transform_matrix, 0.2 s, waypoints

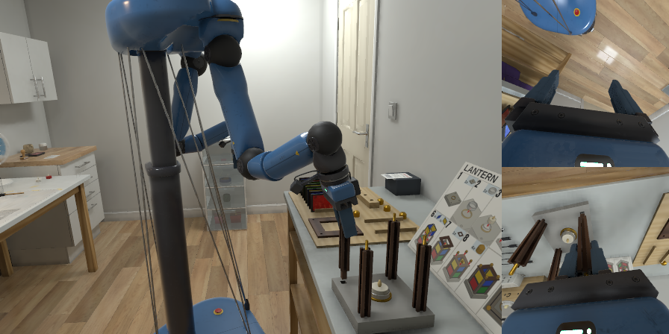R 214 -679 174, 25 -7 -97, 28 96 1, 23. L 271 244 110, 0 0 -100, 0 100 0, 94. Base. Camera -248 -1283 512, 34 91 -24, 93 -36 -5
right matrix: -0.928 0.280 0.246 0.214 0.273 0.960 -0.065 -0.679 -0.254 0.006 -0.967 0.174; gripper: 0.023
left matrix: -1.000 0.005 0.001 0.271 0.005 1.000 -0.001 0.244 -0.001 -0.001 -1.000 0.110; gripper: 0.094
base: 0.000 0.000 0.000

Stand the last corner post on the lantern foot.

right matrix: -0.928 0.280 0.246 0.213 0.272 0.960 -0.066 -0.680 -0.254 0.005 -0.967 0.168; gripper: 0.000
